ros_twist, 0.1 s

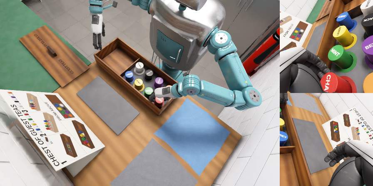R 488 -231 202, 0 0 -100, 82 57 0, 79, tips 15 -1 124, 22 94 125, 4 94 125. L 481 189 75, 0 0 -100, -64 77 0, 40, tips 15 -19 124, 21 -74 125, 4 -74 125. Base. Camera 818 319 844, -34 -27 -90, -67 74 3

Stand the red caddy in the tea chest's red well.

right_twist: {linear: {x: 0.000, y: 0.000, z: 0.000}, angular: {x: 0.00, y: 0.00, z: 0.00}}
right_gripper: {position: 0.079}
right_thumb: {thumb_x: 0.000, thumb_y: 0.000, thumb_z: 0.000}
right_index: {index_x: 0.000, index_y: 0.000, index_z: 0.000}
right_middle: {middle_x: 0.000, middle_y: 0.000, middle_z: 0.000}
left_twist: {linear: {x: 0.000, y: 0.000, z: -0.018}, angular: {x: 0.00, y: 0.00, z: 0.00}}
left_gripper: {position: 0.025}
left_thumb: {thumb_x: 0.000, thumb_y: 0.000, thumb_z: 0.000}
left_index: {index_x: 0.000, index_y: 0.000, index_z: 0.000}
left_middle: {middle_x: 0.000, middle_y: 0.000, middle_z: 0.000}
cmd_vel: {linear: {x: 0.000, y: 0.000}, angular: {z: 0.00}}
